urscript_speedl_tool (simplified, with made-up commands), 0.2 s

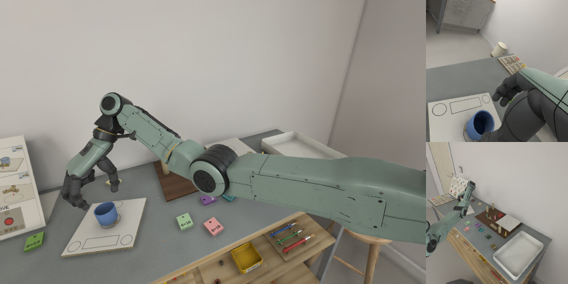R -353 379 422, -1 100 -3, -67 -3 -75, 64, tips 20 14 149, 31 97 150, 8 98 150, -13 48 80. Base. Camera 500, -2 46 89, 100 5 0

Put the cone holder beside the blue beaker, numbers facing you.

speedl(in_tool([-0.001, 0.001, -0.019, 0.00, 0.00, 0.00]), a=5)
rq_move(112)
set_thumb([0.000, 0.000, 0.000])
set_index([0.000, 0.000, 0.000])
set_middle([0.000, 0.000, 0.000])
set_ring([0.000, 0.000, 0.000])
set_base([0.000, 0.000, 0.00])
